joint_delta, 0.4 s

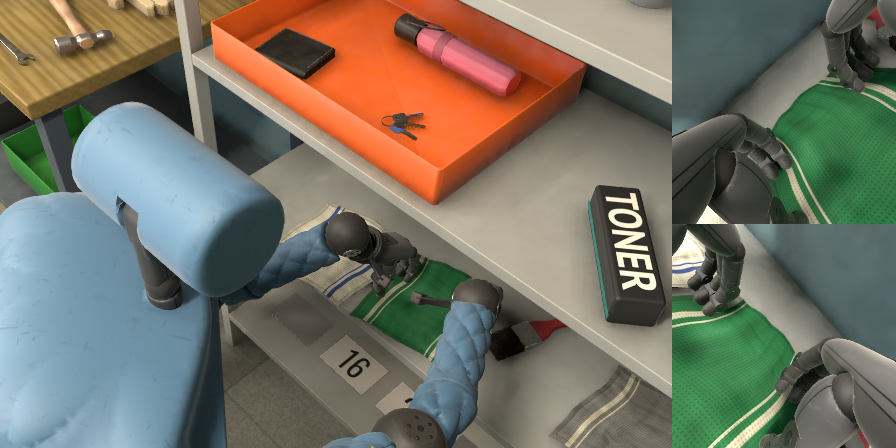R joints 95 -16 -93 43 72 -42 7, 659 208 17, 1 0 -100, 55 84 0, 44, tips 17 17 124, 26 77 125, 6 77 124, -15 77 121. L joints 24 13 -3 128 -10 -98 35, 548 318 16, 1 1 -100, -84 -54 -1, 44, tips 17 -16 123, 26 -77 124, 6 -77 125, -15 -77 121. Torso joints 78. Camera 289 -519 1087, 12 68 -73, 99 -16 2

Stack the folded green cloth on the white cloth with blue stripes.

R497499500496500503497491t500505500i500495500m500495500r500495500 L499500500497501502500491t500495500i500504500m500505500r500505500
